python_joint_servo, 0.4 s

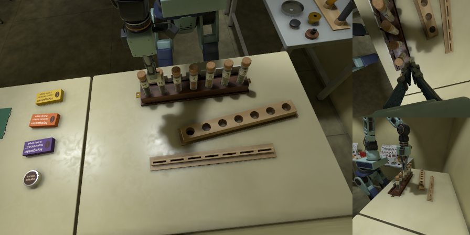R joints 41 21 25 111 -11 50 -100, 446 -153 218, 1 0 -100, 100 -1 1, 4. Torso joints 343. Base. Camera 868 -79 728, -44 -3 -90, 10 99 -8
arm.servo_j([0.716, 0.366, 0.432, 1.931, -0.193, 0.878, -1.751])
arm.gripper.move(0.004)
torso.move(0.343)
base.move(0.000, 0.000, 0.000)

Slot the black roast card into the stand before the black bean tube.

arm.servo_j([0.869, 0.259, 0.402, 2.133, -0.144, 0.779, -1.940])
arm.gripper.move(0.000)
